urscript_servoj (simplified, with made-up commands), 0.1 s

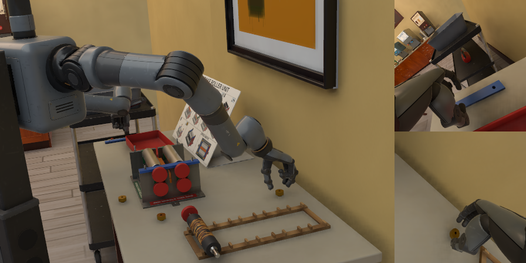R joints 21 92 -68 98 22 -28 97, 497 -536 35, 0 -1 -100, 88 -48 0, 38, tips 17 20 123, 26 74 125, 6 74 125, -13 40 67. L joints 37 41 -53 77 20 -86 108, 634 323 27, 0 -1 -100, -41 -91 1, 19, tips 17 -22 107, 26 -71 109, 6 -44 75, -13 -40 67. Torso joints 766. Base. Camera -698 -1267 666, 72 63 -31, 64 -77 -8
right: servoj([0.3642, 1.6052, -1.1862, 1.7119, 0.3848, -0.4815, 1.6858])
right: rq_move(154)
right: set_thumb([0.017, 0.020, 0.123])
right: set_index([0.026, 0.074, 0.125])
right: set_middle([0.006, 0.074, 0.125])
right: set_ring([-0.013, 0.040, 0.067])
left: servoj([0.6402, 0.7115, -0.9172, 1.3420, 0.3496, -1.4957, 1.8865])
left: rq_move(205)
left: set_thumb([0.017, -0.022, 0.107])
left: set_index([0.026, -0.071, 0.109])
left: set_middle([0.006, -0.044, 0.075])
left: set_ring([-0.013, -0.040, 0.067])
set_torso([0.766])
set_base([0.000, 0.000, 0.0000])

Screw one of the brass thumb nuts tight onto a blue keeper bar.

right: set_ring([-0.013, 0.040, 0.066])
left: servoj([0.6326, 0.6792, -0.9369, 1.2800, 0.3297, -1.4484, 1.9000])
left: rq_move(204)
left: set_thumb([0.018, -0.021, 0.107])
set_base([0.000, 0.000, -0.0002])
